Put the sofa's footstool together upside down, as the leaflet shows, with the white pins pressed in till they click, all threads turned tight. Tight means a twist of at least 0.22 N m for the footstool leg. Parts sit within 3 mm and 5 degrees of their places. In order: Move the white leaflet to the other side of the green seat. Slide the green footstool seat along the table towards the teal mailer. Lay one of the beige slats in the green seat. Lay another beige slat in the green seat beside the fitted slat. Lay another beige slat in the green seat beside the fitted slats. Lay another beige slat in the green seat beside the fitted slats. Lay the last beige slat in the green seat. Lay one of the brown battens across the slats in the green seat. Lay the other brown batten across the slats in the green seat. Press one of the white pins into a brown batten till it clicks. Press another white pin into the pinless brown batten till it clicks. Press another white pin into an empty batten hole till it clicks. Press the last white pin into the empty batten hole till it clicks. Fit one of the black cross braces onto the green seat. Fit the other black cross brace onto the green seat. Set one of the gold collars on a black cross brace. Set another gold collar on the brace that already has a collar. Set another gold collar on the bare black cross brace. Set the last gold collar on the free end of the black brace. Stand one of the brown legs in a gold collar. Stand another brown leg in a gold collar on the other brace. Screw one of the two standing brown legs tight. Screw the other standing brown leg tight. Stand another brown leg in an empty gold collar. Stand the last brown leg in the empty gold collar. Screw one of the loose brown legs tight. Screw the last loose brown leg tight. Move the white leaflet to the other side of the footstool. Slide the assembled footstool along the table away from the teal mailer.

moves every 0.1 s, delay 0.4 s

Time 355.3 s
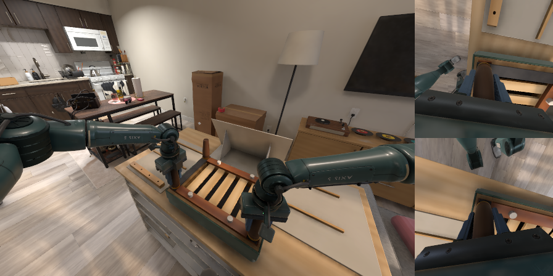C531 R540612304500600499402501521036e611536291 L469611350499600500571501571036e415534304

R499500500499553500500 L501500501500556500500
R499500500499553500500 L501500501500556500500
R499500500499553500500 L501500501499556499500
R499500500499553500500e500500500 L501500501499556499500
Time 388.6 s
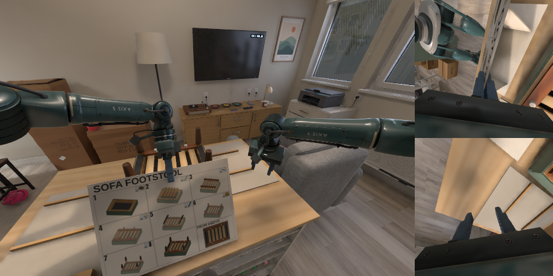C531 R559601353509599513413501549051e606531294 L474587326515587453472550582003e416520300

L500500499500500500540
L500500500500500501532
hold
L500500500500500500500
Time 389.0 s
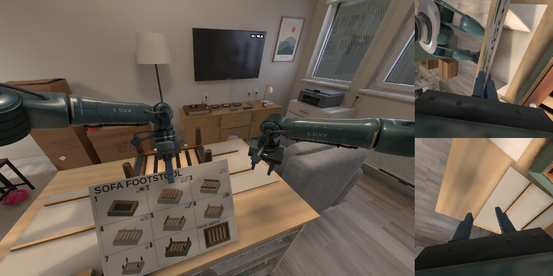C531 R559601353508599514413501549051e606531294 L474587326516586452473550582008e416520300

hold
hold
L499498501
L498488507
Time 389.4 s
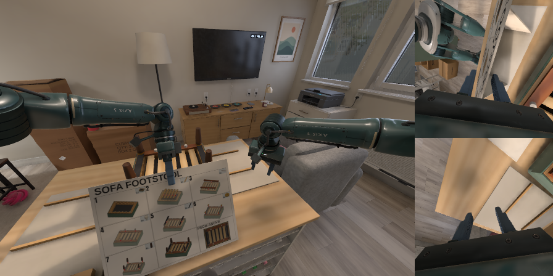C531 R559601353508599514413501549051e606531294 L474587326515587452472550582039e416520300

L496477513
L494469516
L491468515
L480474504
